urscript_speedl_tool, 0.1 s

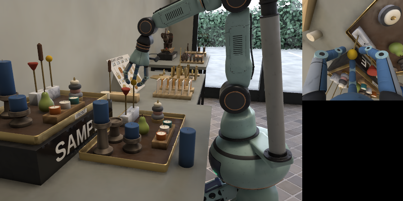R -76 241 1091, -25 96 15, 1 16 -99, 38, tips 0 -27 146, 23 13 146, -23 13 146. Base. Camera 428, 0 29 96, 100 -1 0

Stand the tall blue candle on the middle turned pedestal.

speedl(in_tool([-0.032, -0.021, -0.124, 0.00, 0.00, 0.00]), a=5)
rq_move(172)
set_thumb([0.000, -0.061, 0.000])
set_index([0.064, 0.032, -0.002])
set_middle([-0.058, 0.038, 0.000])
set_base([0.000, 0.000, 0.00])
